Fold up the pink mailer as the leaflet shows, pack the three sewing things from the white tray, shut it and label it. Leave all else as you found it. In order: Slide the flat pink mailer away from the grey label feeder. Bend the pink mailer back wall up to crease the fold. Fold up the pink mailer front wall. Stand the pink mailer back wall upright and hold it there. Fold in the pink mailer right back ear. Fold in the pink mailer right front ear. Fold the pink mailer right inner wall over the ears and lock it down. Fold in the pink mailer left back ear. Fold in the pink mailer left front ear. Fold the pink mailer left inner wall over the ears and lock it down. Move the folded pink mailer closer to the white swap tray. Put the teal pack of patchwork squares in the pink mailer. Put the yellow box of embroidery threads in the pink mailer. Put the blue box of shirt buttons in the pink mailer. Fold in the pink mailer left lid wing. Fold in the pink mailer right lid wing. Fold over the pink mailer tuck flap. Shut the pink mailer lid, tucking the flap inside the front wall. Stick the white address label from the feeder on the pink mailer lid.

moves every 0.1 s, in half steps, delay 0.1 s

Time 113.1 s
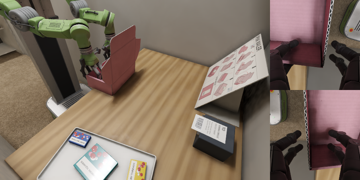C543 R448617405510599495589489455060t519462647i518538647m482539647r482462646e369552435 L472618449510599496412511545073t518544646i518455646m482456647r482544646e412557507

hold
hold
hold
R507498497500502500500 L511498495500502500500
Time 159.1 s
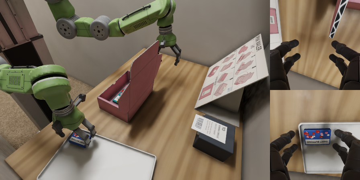C543 R450618318500600500595500468089t518447647i518552647m482552647r482448647e380568348 L547594413523597491410525536073t518544646i518455646m482456647r482544646e461559432

hold
hold
hold
Rt500504500i500498500m500499500r500501500
R500500500t500506500i500496500m500496500r500504500
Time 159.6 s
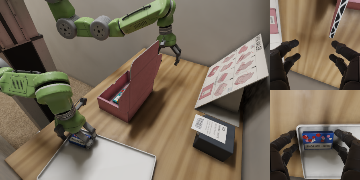C543 R450622318500600500595500468089t518447647i518552647m482552647r482448647e380569348 L547594413523597491410525536073t518544646i518455646m482456647r482544646e461559432

Ri500496500e507512497 Le501498498
R501500498i500496500m500496500
R501498498t500497500i500495500m500496500r500504500
R501498498m500496500
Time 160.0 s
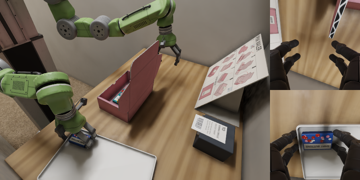C543 R451622318500600500595500468080t518452647i518548647m482548647r482451647e380571348 L547594413523597491410525536073t518544646i518456646m482456647r482544646e461559432

Ri500495500m500496500r500499500
R501498498i500495500m500496500
Ri500495500m500496500
R500500500i500495500m500496500
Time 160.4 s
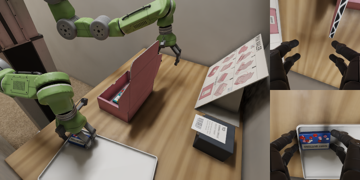C543 R451622318500600500595500468077t518449647i518542647m482543647r482451647e381571348 L547594413523597491410525536073t518544646i518455646m482456647r482544646e461559432

R500500500i500495500m500495500r500499500
R501496498i500495500m500495500
R500476500i500500499m500495500
R500456500i500501500m500495500r500499500
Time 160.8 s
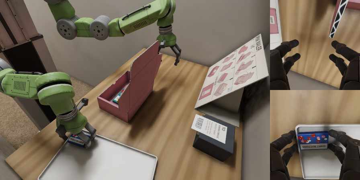C543 R452621318500600500595500468073t518449647i518538647m482539647r482449647e381571348 L547594412523597491410525536073t518544646i518455646m482456647r482544646e461559432

R497446500t500506500i500496500m500496499r500503500
R497450500t500511500i500488499m500491498r500510500
R497468500t500504500i500498500m500498500r500501500
Rt500504499i500496500m500496500r500503499
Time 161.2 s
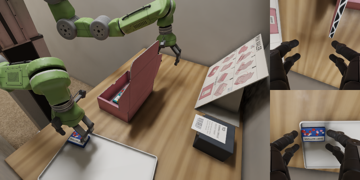C543 R452611318500600500595500468059t518456647i518532646m482532646r482454647e382565347 L547594413523597491410525536073t518544646i518456646m482456647r482544646e461559432

Rt500505500i500496501m500496501r500504500
Rt500505500i500495500r500504500
Rt500505500i500495500m500495500r500505500
Rt500505500i500495500m500495500r500505500
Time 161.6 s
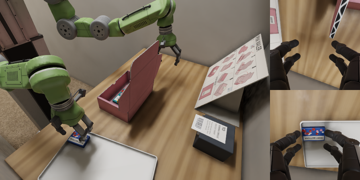C543 R452610318500600500595500468052t518461647i518528647m482528647r482457647e382565347 L547594412523597491410525536073t518544646i518455646m482456647r482544646e461559432

Rt500505500i500495500m500495500r500505500
Rt500505500i500495500m500495500r500505500
Rt500505500i500495500m500495500r500505500
Rt500505500i500495500m500495500r500505500
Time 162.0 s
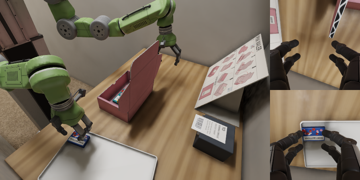C543 R452610318500600500595500468040t518467647i518523647m482522647r482463647e382565347 L547594413523597491410525536073t518544646i518456646m482456647r482544646e461559432

Rt500505500i500495500m500495500r500505500
Rt500505500i500495500m500495500r500505500
Rt500505500i500495500m500495500r500505500
Rt500505500i500495500m500495500r500505500
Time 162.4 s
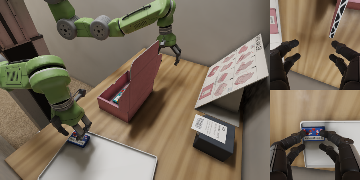C543 R452610318500600500595500468028t518473647i518517647m482516647r482468647e382565347 L547594413523597491410525536073t518544646i518456646m482456647r482544646e461559432

Rt500505500i500495500m500495500r500506500
Rt500505500i500495500m500495500r500506500
Rt500505500i500495500m500495500r500506500
Rt500505500i500495500m500495500r500506500
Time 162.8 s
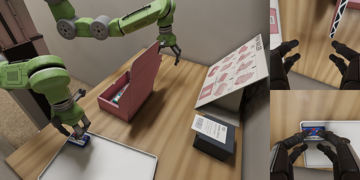C543 R452610318500600500595500468016t518479647i518511647m482511647r482475647e382565347 L547594413523597491410525536073t518544646i518455646m482456647r482544646e461559432

Rt500505500i500494500m500494500r500506500
Rt500505500i500495500r500506500
Rt500505500r500506500
Rt500505500r500506500
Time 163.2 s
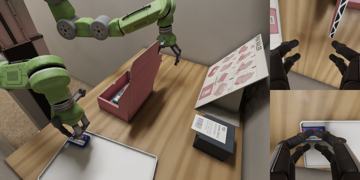C543 R452610318500600500595500468004t518486647i518505647m482505647r482482647e382565347 L547594413523597491410525536073t518544646i518455646m482456647r482544646e461559432

R497500500500498500500t500501500i500507500m500508500r500505500
R498500499500492500500t500494500i500514500m500514500r500497500e504512498 Le503498500
R497500498500484500500t500488500i500518500m500518500r500490500
R497500498500474500500t500484500i500519500m500519500r500485500
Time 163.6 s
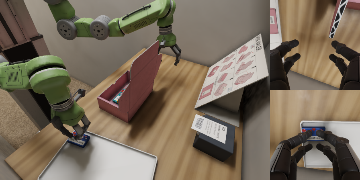C543 R452611318500600500596500472012t518485647i518513647m482513647r482484647e382566347 L547594413523597491410525536073t518544646i518456646m482456647r482544646e461559432

R495500496500466500500t500483500i500519500m500519500r500483500
R495500496500462500500t500482500i500519500m500519500r500482500
R495500496500460500500t500482500i500519500m500519500r500481500
R495502496500460500500t500484500i500517500m500517500r500483500
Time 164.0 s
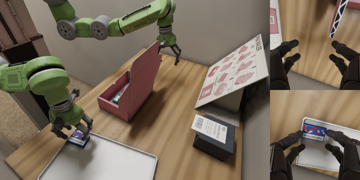C543 R451611317500600500600500496056t518463647i518536647m482536647r482464647e383568347 L547594413523597491410525536073t518544646i518456646m482456647r482544646e461559432

R496502495500460500500
R496500495500462500500r500494499
R495500496500462500500
R495500496500460500500
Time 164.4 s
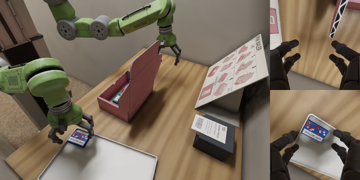C543 R451611316500600500597500525083t518450647i518549647m482549647r482451647e383569346 L547594412523597491410525536073t518544646i518455646m482456647r482544646e461559432

R495500496500460500500
R495502496501460498500
R495502496501462498500
R494502495500462500500
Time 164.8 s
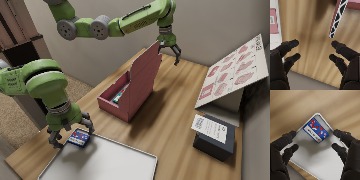C543 R450612315500600501585500553083t518450647i518549647m482549647r482450646e383571346 L547594413523597491410525536073t518544646i518455646m482456647r482544646e461559432

R496500495498462499500
R496500495498460499500
R495500496500460500500
R495500496500462500500e501496498
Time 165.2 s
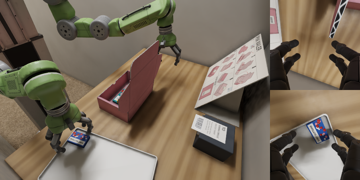C543 R450612314500600500566500575083t518450647i518549647m482549647r482450646e383573346 L547594413523597491410525536073t518544646i518456646m482456647r482544646e461559432

R495502496500462500500
R495502496500464500500
R495502496500466500500
R497500498500474500500e501496498 Le503502500
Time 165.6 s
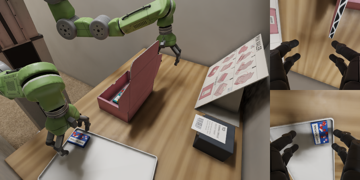C543 R449612313500600500543500590083t518450647i518549647m482549647r482450646e383573346 L547594413523597491410525536073t518544646i518456646m482456647r482544646e461559432

R498500499500480500500
hold
hold
R497498500
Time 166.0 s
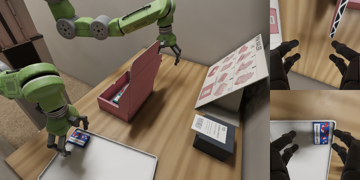C543 R449613313500600500532500595083t518450647i518549647m482549647r482450646e383573346 L547594413523597491410525536073t518544646i518455646m482456647r482544646e461559432

hold
R497500500
R496512499
R496528499
R496536499
R496536499
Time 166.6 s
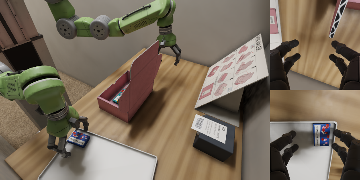C543 R449616313500600500532500595083t518450647i518549647m482549647r482450646e382575346 L547594413523597491410525536073t518544646i518456646m482456647r482544646e461559432

R497524500
hold
hold
hold
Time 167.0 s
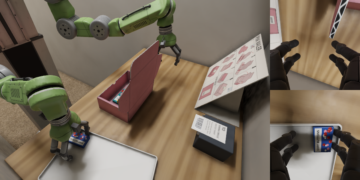C543 R448621313500600500532500595083t518450647i518549647m482549647r482450646e382578346 L547594412523597491410525536073t518544646i518456646m482456647r482544646e461559432

Rt500506499i500497499m500496499r500505500
R497500500i500496499
Rt500505500i500496500m500495500r500505500
R498500499i500495500m500495500r500505500
Ri500495500m500494500r500505500
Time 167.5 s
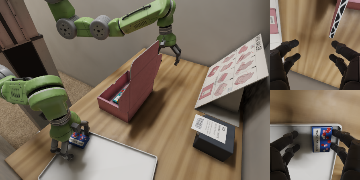C543 R448621313500600500532500595074t518456646i518546646m482545646r482454646e381578346 L547594413523597491410525536073t518544646i518455646m482456647r482544646e461559432

Rt500503500i500495500m500495500r500505500
Rt500504500i500495500m500495500r500505500
Rt500505500i500495500m500495500r500505500
Rt500505500i500495500m500495500r500505500
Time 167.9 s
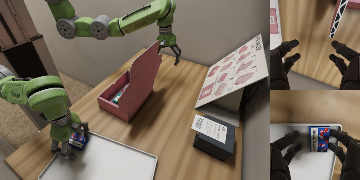C543 R448621313500600500532500595066t518459647i518540646m482539646r482460646e382578346 L547594412523597491410525536073t518544646i518455646m482456647r482544646e461559432

Rt500505500i500495500m500495500r500505500
Rt500505500i500495500m500495500r500505500
Rt500505500i500495500m500495500r500505500
Rt500505500i500495500m500495500r500505500
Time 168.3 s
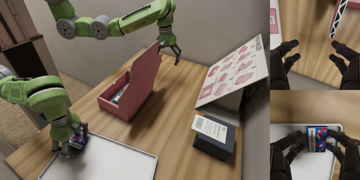C543 R448621313500600500532500595054t518465647i518535646m482534646r482466646e382578346 L547594413523597491410525536073t518544646i518455646m482456647r482544646e461559432

Rt500505500i500495500m500495500r500505500
Rt500505500i500495500m500495500r500505500
Rt500505500i500495500m500495500r500501500
Rt500501500i500499500m500499500r500501500
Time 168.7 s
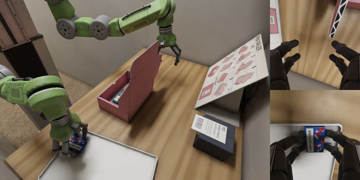C543 R448621313500600500532500595043t518471647i518530647m482529647r482470647e382578346 L547594412523597491410525536073t518544646i518455646m482456647r482544646e461559432

Rt500505498i500492498m500492498r500508498
Rt500510497i500486496m500486496r500516496
Rt500513496i500482495m500483495r500519495
Rm500483495r500517495
R497500500t500511497
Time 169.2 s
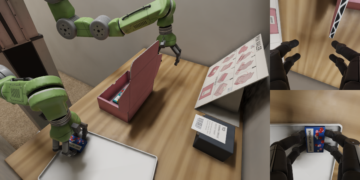C543 R448621313500600500532500595039t518473646i518528646m482528646r482472646e382578346 L547594412523597491410525536073t518544646i518455646m482456647r482544646e461559432

hold
R497502500
hold
R499502502500498500500
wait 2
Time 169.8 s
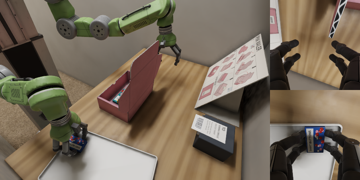C543 R449621313500600500532500595039t518473646i518528646m482527646r482472646e381578346 L547594413523597491410525536073t518544646i518455646m482456647r482544646e461559432

hold
hold
R497502500
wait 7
R497494500
R497474500
R498454499
R497446500
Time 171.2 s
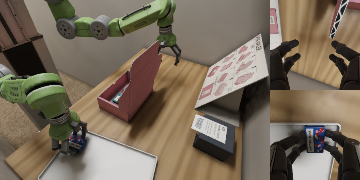C543 R449616313500600500532500595039t518473646i518528646m482527646r482472646e382575346 L547594412523597491410525536073t518544646i518455646m482456647r482544646e461559432

R497454500
R497472500
hold
hold
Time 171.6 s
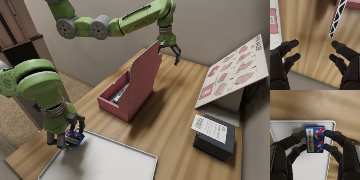C543 R448610313500600500532500595039t518473646i518528646m482527646r482472646e382571346 L547594413523597491410525536073t518544646i518455646m482456647r482544646e461559432

R500500500
R505496506500502500500
R520488520
R539478538500504500500
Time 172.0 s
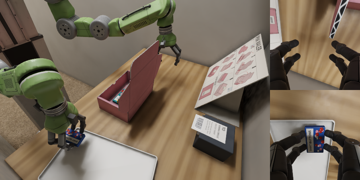C543 R449610314500600500533500595039t518473646i518528646m482527646r482472646e383571346 L547594412523597491410525536073t518544646i518456646m482456647r482544646e461559432

R557468554500506500500
R569462565500508500500
R574462568501508498500
R572464571500508497500
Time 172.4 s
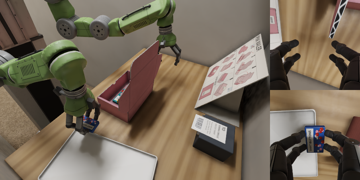C543 R462603326499600500537500593039t518473646i518528646m482527646r482472646e391564347 L547594412523597491410525536073t518544646i518456646m482456647r482544646e461559432

R568472576501508498500
R565480581501508498500
R560490585501508498500e551486525
R556498590501508498500e548492529
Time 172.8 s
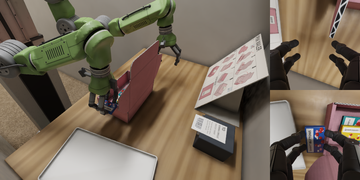C543 R479598345499600500543500590039t518473646i518528646m482527646r482472646e405556352 L547594413523597491410525536073t518544646i518456646m482456647r482544646e461559432

R554504593501508498500e548492532
R551504591500508497500e549490535 Le503498500
R546504583500506497500e545490533 Le503496500
R540502571501506498500e541490529 Le503494500
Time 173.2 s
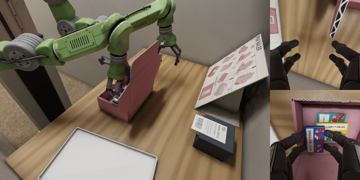C543 R489599362499600499547501588039t518473646i518528646m482527646r482472646e413555358 L547594413523597491410525536073t518544646i518455646m482456647r482544646e461559432

R529502553
R518502533501502498500
R507500515
hold
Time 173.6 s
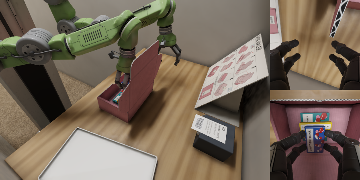C543 R496600372499600500550501587039t518473646i518528646m482527646r482472646e420552363 L547594413523597491410525536073t518544646i518455646m482456647r482544646e461559432

hold
hold
R498498499
R498500499
R500520497501502498500
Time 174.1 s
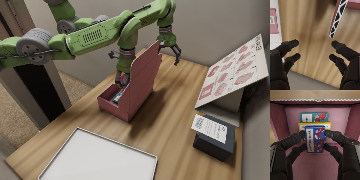C543 R495600372500600500550500587039t518473646i518528646m482527646r482472646e420552363 L547594413523597491410525536073t518544646i518456646m482456647r482544646e461559432

R502544494
R502560494500502500500
R500560497
R498542499500502500500
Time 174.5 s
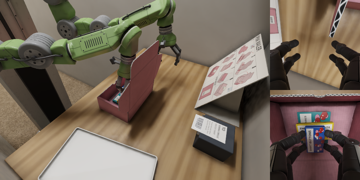C543 R496608371500600500551500586039t518473646i518528646m482527646r482472646e420557363 L547594413523597491410525536073t518544646i518456646m482456647r482544646e461559432

hold
hold
R496498499
Rt500509498i500486496m500486496r500514496
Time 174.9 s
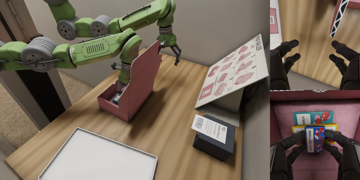C543 R497613371500600500552500586039t518473646i518528646m482527646r482472646e420559363 L547594413523597491410525536073t518544646i518455646m482456647r482544646e461559432

Rt500504499i500494499m500494499r500506499
Rt500499500i500501500m500501500r500499500
Rt500499500r500499500
Rt500499500i500501500m500501500r500499500
Rt500498500i500502500m500502500r500498500
Rt500496500i500504500m500504500r500496500
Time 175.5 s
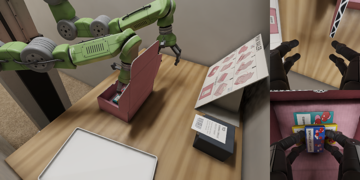C543 R496613371500600500552500586044t518471646i518530646m482530646r482470646e420560362 L547594413523597491410525536073t518544646i518455646m482456647r482544646e461559432

Rt500493500i500507500m500507500r500493500
Ri500505500r500495500
hold
R497496500
